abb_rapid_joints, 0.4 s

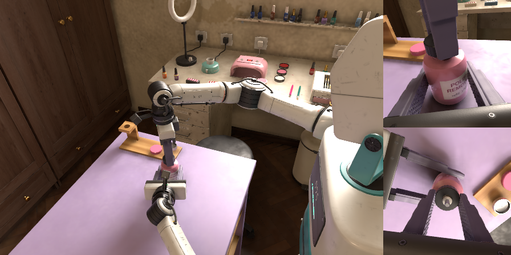R joints 92 26 -77 64 -94 103 8, 579 -198 904, 0 -1 -100, 49 -87 0, 41. L joints 51 1 -51 64 -96 41 -49, 582 -207 835, 24 -91 -34, -97 -26 1, 63. Torso joints 256. Base. Camera 274 448 1594, 25 -74 -62, -96 -28 -4
T_ROB_R: MoveAbsJ [92.3,26.1,-77.5,64.0,-94.2,103.4,8.2], vmax, fine, tool0;
T_ROB_R: g_MoveTo 41.2;
T_ROB_L: MoveAbsJ [50.8,0.8,-51.5,63.9,-95.7,41.1,-48.9], vmax, fine, tool0;
T_ROB_L: g_MoveTo 62.8;
Set_torso [255.9];
Set_base [0.0,0.0,0.0];

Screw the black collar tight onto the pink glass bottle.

T_ROB_R: MoveAbsJ [91.7,25.7,-76.4,63.3,-94.9,103.8,63.1], vmax, fine, tool0;
T_ROB_R: g_MoveTo 38.0;
T_ROB_L: MoveAbsJ [50.7,0.8,-51.6,63.9,-95.8,41.0,-49.1], vmax, fine, tool0;
T_ROB_L: g_MoveTo 58.0;
